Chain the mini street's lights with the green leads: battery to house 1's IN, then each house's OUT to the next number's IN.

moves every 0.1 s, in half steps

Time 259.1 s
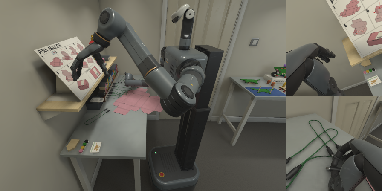C531 R474688619474588540589507544000t516533608i525555609m506544568r487542561e539639542 L448558388499600500599501515096t517513622i529394623m506393625r482393621e530564346

R500504500
hold
hold
Rt501501499i500498499
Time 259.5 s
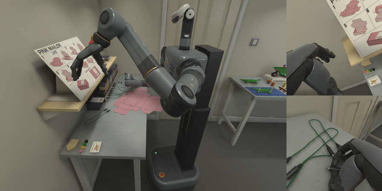C531 R474688619473588540589507544000t517533608i525555609m506544568r487542561e539639542 L448558388499600500599501515096t517513622i529394623m506393625r482393621e530564346

Rt499500500i500499500
Rt500499500i500501500
Rt500498500i500502500
Rt500497500i500503499
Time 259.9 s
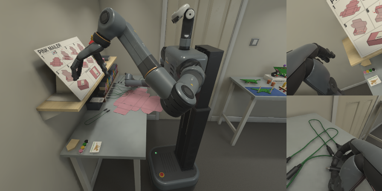C531 R474688619473588540589507544003t517531607i525557610m506544568r487542561e539639542 L448558388499600500599501515096t517513622i529394623m506393625r482393621e530564346

Rt500497500i500503499
Rt500492501i501509500m500500503r500499502
Rt501492501m500500505r500499504
Rt501493500m500500505r500499505
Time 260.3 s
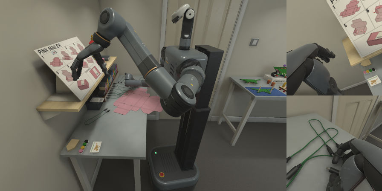C531 R474688619473588540589507544014t517524608i526565609m506544571r487541563e539639542 L448558388499600500599501515096t517513622i529394623m506393625r482393621e530564346

Rt501496500m500500504
R500496500t500501500r500500502
R500490500t500504500
R502482498t500505500m500500501
